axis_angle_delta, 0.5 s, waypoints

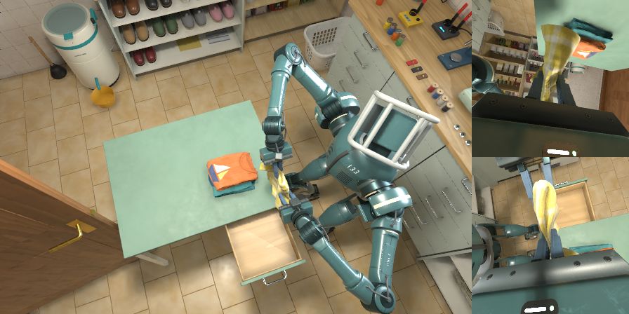R 383 -14 1093, 0 57 -82, 100 2 2, 5. L 380 65 1066, 2 -82 -57, 100 2 0, 26. Base. Camera 658 326 2184, -12 -38 -92, -96 29 0

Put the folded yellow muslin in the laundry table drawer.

right position: 0.0 0.0 0.0; gripper: 0.7
left position: 0.0 0.0 0.0; gripper: 1.4
base: 0.0 0.0 0.0
